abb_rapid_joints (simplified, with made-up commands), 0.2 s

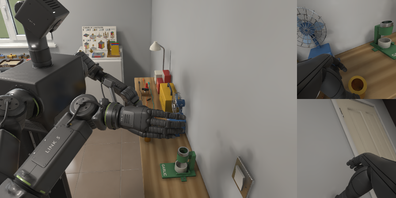R joints 65 58 -46 136 12 -74 129, 541 -181 500, 80 54 -24, 60 -71 38, 81, tips 13 -10 103, 18 89 104, 3 90 105, -11 90 102, -24 88 86. L joints -43 56 11 132 28 -41 67, 362 297 80, 15 -43 -89, -94 -34 0, 39, tips 12 -4 105, 12 -74 106, 5 -37 62, -8 -34 55, -18 -33 50. Torso joints 872. Base. Camera 597 -603 791, -22 84 -50, 97 26 1
T_ROB_R: MoveAbsJ [64.8,58.3,-46.4,136.0,11.7,-74.3,128.6], v10, fine, tool0;
T_ROB_R: g_MoveTo 80.6;
T_ROB_R: Set_thumb [12.5,-10.4,103.3];
T_ROB_R: Set_index [17.8,89.0,104.3];
T_ROB_R: Set_middle [3.3,89.6,105.3];
T_ROB_R: Set_ring [-10.6,89.9,102.2];
T_ROB_R: Set_little [-23.6,87.9,85.8];
T_ROB_L: MoveAbsJ [-42.9,55.7,11.4,132.4,28.4,-40.9,67.2], v10, fine, tool0;
T_ROB_L: g_MoveTo 38.7;
T_ROB_L: Set_thumb [12.5,-4.2,104.7];
T_ROB_L: Set_index [12.3,-74.1,105.6];
T_ROB_L: Set_middle [5.3,-36.9,62.0];
T_ROB_L: Set_ring [-8.4,-33.6,55.1];
T_ROB_L: Set_little [-18.2,-33.1,49.6];
Set_torso [871.9];
Set_base [0.0,0.0,0.0];

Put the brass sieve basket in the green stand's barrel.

T_ROB_L: MoveAbsJ [-38.2,52.9,4.8,129.3,24.6,-39.8,66.4], v150, fine, tool0;
T_ROB_L: g_MoveTo 38.4;
T_ROB_L: Set_thumb [12.4,-4.3,104.4];
T_ROB_L: Set_index [12.4,-74.7,105.0];
T_ROB_L: Set_middle [5.3,-36.9,61.9];
T_ROB_L: Set_ring [-8.4,-34.6,55.4];
T_ROB_L: Set_little [-18.0,-33.2,49.0];
